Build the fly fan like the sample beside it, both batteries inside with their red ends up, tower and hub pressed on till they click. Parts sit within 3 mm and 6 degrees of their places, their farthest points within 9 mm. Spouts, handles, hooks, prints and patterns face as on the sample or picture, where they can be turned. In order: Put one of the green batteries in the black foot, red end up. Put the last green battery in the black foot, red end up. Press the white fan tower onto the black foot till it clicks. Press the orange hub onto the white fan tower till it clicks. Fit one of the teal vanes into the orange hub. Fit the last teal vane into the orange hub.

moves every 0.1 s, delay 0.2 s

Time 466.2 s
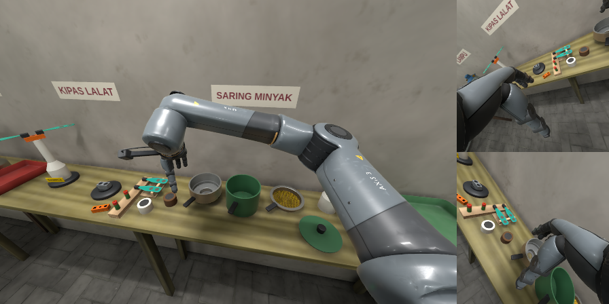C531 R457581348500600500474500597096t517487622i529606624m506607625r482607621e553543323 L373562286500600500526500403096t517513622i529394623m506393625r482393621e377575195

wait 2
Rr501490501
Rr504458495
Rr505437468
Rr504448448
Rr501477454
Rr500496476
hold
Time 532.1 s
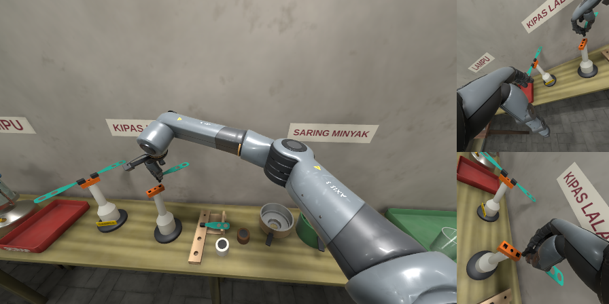C531 R433594365508599512429497570009t517535622i525561624m506560624r486543556e534551323 L373562286500600500526500403096t517513622i529394623m506393625r482393621e378575195

hold
hold
hold
hold
R501501499501497500500e503505501
R501501499501495501500
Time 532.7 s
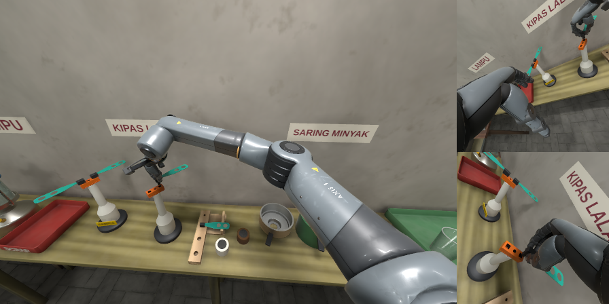C531 R433597365508599512429497570009t517535622i525561624m506560624r486543556e533553323 L373562286500600500526500403096t517513622i529394623m506393625r482393621e377575195

R502501499501496501500
R501501499501497501500
R500503499
R500505499
R500507500
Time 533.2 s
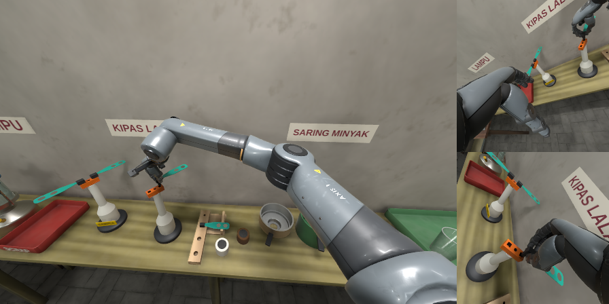C531 R433598365505599514425495565009t517535622i525561624m506560624r486543556e535554323 L373562286500600500526500403096t517513622i529394623m506393625r482393621e377575195

R500509500
R500511500
R501514499t502518493m500491496
R500517499t503521492i499490497m500489496
R500520500t504524490i499488496m500488495
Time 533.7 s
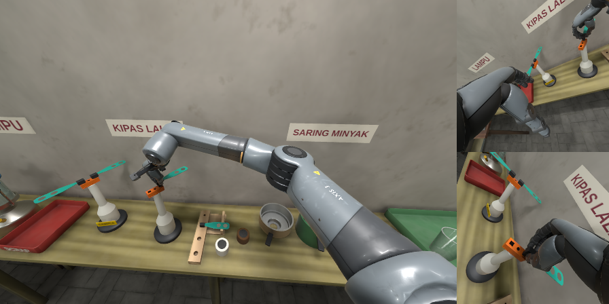C531 R433601365505599514425494566009t517535622i525560624m506560623r486543556e536556324 L373562286500600501526501403096t517513622i529394623m506393625r482393621e377575196

R500520500t504525490i499487496
R500520500
Rt504524490m500487494
hold
R499512499
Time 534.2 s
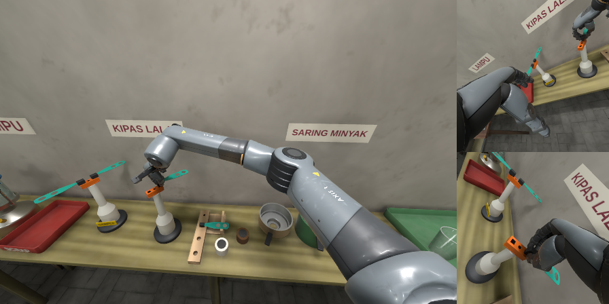C531 R433603366504599515425493566008t516536622i525561624m506561624r486543556e535557324 L373562286500600501526501403096t517513622i529394623m506393625r482393621e377575196

R499507499
R498505500
hold
R500503499
hold
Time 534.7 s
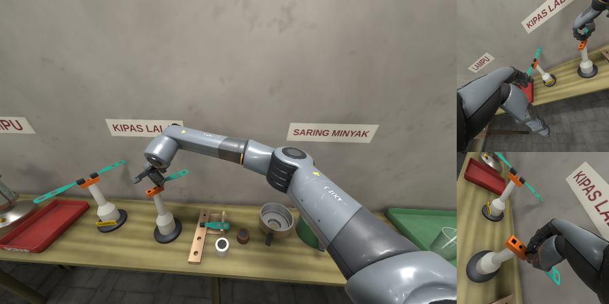C531 R433603365505599514425494566009t516536622i525561624m506560623r486543556e536557323 L373562286500600500526500403096t517513622i529394623m506393625r482393621e377575195

R499503499
hold
R500503499
R499504499501500498500
R499506498502500497500
R499509498503500497500
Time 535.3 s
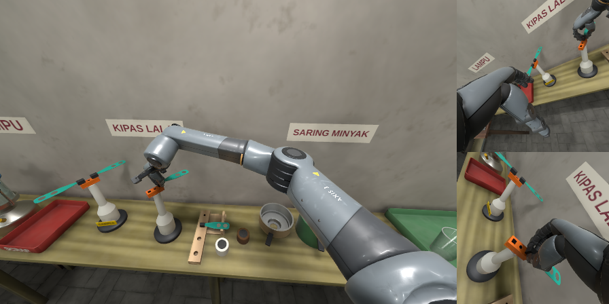C531 R433603365505599514425495566009t516536622i525561624m506560623r486543556e536557323 L373562286500600500526501403096t517513622i529394623m506393625r482393621e377575195

R498511498504500496500
R498512498503500496500
R499513499502500497500
hold
R500511499
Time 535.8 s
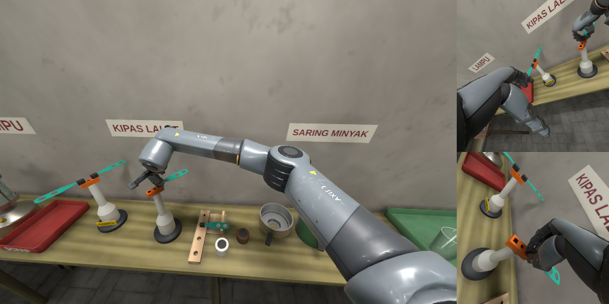C531 R432604365510597521425494566008t516536622i525561624m506560623r486543556e533556323 L373562286500600501526501403096t517513622i529394623m506393625r482393621e377575196

R500506499
R499501499
R499500499
R500500499
hold
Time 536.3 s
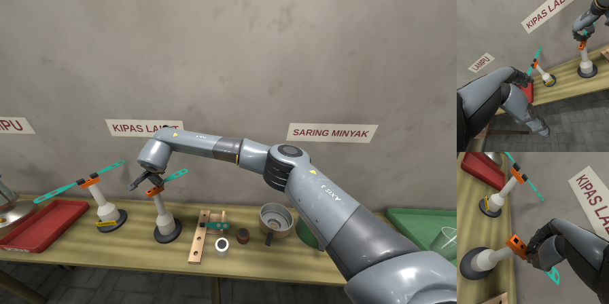C531 R433604365511597521425494566009t516536622i525561624m506560624r486543556e533555323 L373562286500600500526500403096t517513622i529394623m506393625r482393621e377575195

Rt504522491i499488495m500488495
Rt503516495i499491497m500491497
Rt503517493m500491496
Rt503521492i499489496m500489495
Lr500502500
Lr502520501
Lr504551488
Lr505562459
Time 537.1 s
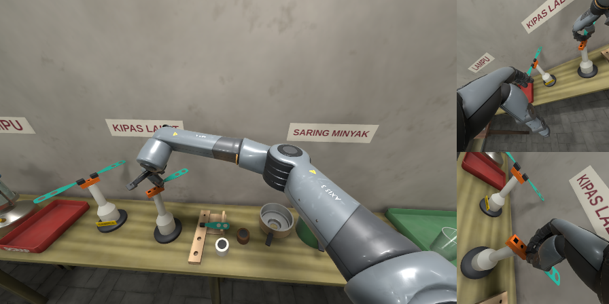C531 R433604364512597521425495565009t516535622i525561624m506560624r486543556e533555323 L373562286500600500526500403096t517513622i529394623m506393625r482395621e377575195

Lr503543450
hold
Lr500502485
Lr500501494
Rt502516494i499492497m500492496 Lt500497501i500502501m500503500r500499495
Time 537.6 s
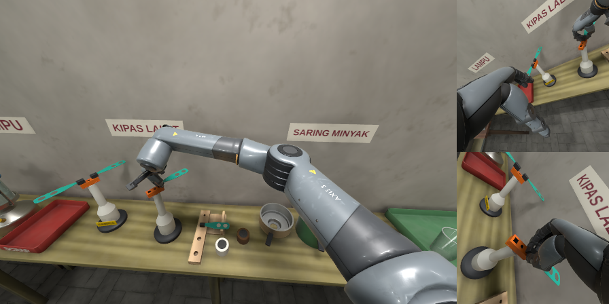C531 R433604364512597521425495565009t516535622i525561624m506560624r486543556e533555323 L373562286500600500526500403096t517513622i529394623m506393625r487460572e377575195

Rt501505498i500497499m500497499 Lt500492502i499508501m500508500
R500501500t500499500i500501500m500501500 Lt500488502i499511501m500512500
Rt500499500i500501500m500501500 Lt500489501i499512500m500512500
R500501499t500499500i500502500m500502500 Lt500489500i499511500m500512500
Rt500498500i500502500m500502500 Lt500491500i499512500m500512500
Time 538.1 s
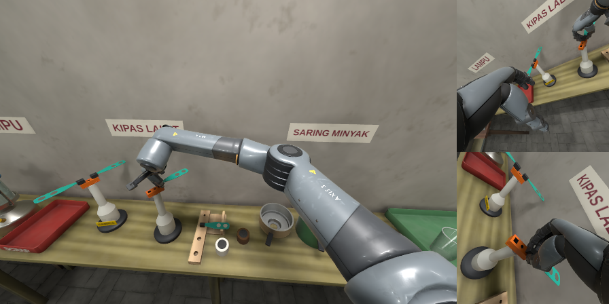C531 R433604364512597521425495565012t516534622i525562624m506562624r486543556e533555323 L373562286500600500526500403083t517503624i528404625m506403625r487459567e377575195

R500499500t500494500i501506500m500506500r500499502 Lt500490500i499512500m500512500
R500495500t501490501i501510500m500509500r500499505 Lt500489500i499511500m500512500
R500491500t501491501i501509500m500507500r500498508 Lt500490500i499511500m500512500
R500487501i500504500 Lt500491500i500505500m500505500
R501483500r500499505 Lt500492500i500504500m500505500
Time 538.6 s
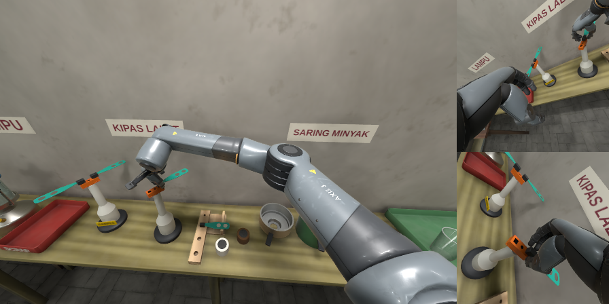C531 R433603364512597521425495565027t516526623i526570624m506570624r487541559e533554323 L373562286500600500526500403049t517488624i526422625m506422625r487459567e377575195

R503478499499500500500i500499500r500500503 Lt500495499i500504499m500504499r500500499
R506473497t500499500 Lt500500499i500502500m500502500r500501500
R516467491498500501500 Lt500497499i500502500m500501500
R524465486496500502500e528489503 Lt500489498i500505499m500504499r500500498
R518478490e519496502 Lt500499500i500501500m500501500r500499500e499505506
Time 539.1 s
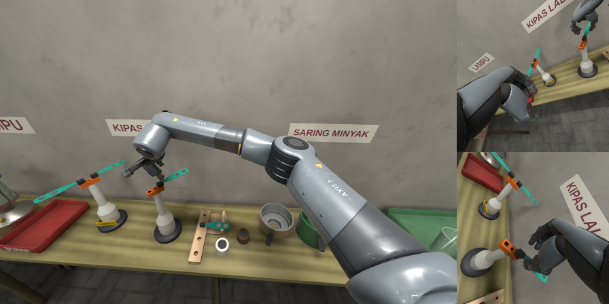C531 R435591363512597520424496565033t517522623i526572624m506572624r487540566e535550323 L373562286500600500526500403035t517480623i526429624m506429624r487460566e377575195

R507493496 Li500498501m500499501r500500501e499511510
Li500496501m500497501e499512513
R507495496498500501500 L501504503i500498500
R525484485497500502500 L507509507
R541477476496500502500 L518513512500501501500e501498497
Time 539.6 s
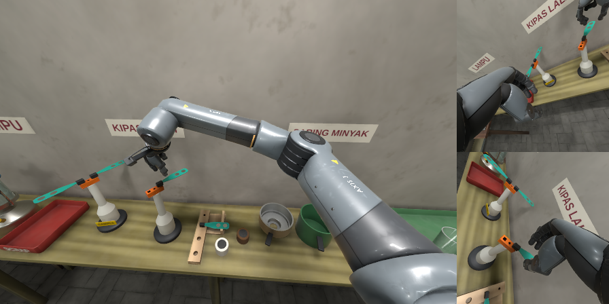C531 R441583359510598517424496565033t517522623i526572624m506572624r487540566e542546323 L373562286500600501526501403033t517478623i526428625m506428625r487460567e377578199

R547477473495500502500 L529518518e500496498
R546481473495500503500 L534523523500502501500e498495501
R544484474495500502500 L534527528500502501500e496491503
R543485474494500501500 L533527529500502501500
R543485473495499501500 L535525529501503500500
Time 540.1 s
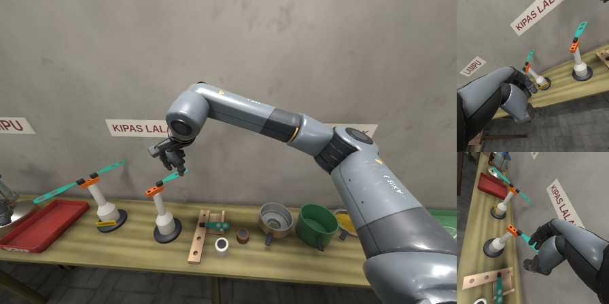C531 R462572346504599510425497566033t517522623i526572624m506572624r487540566e562544323 L385572296498600500524500403034t517478623i526428625m506428625r487460567e376577199

R544484473496499502500 L538523529501503501500
R545483473496500502500 L539523528501503501500
R540484476496500501500 L537522528501503501500e495467525
R530487482497500500500 L532520526501502501500e495490533
R521489487 L529520526501502501500
